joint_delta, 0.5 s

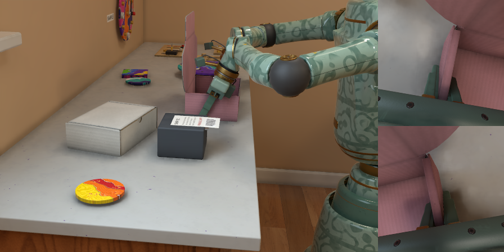R joints 87 30 -80 107 87 -109 111, 567 -102 874, 45 -1 -89, -3 -100 0, 10. L joints 90 36 -83 108 87 -101 102, 571 133 872, 44 -1 -90, -3 -100 0, 9. Torso joints 231. Base. Camera 490 1474 1285, 9 -94 -32, -99 -10 3

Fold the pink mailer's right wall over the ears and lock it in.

R490499497493484509499499 L500499499501494498503497 B500500500
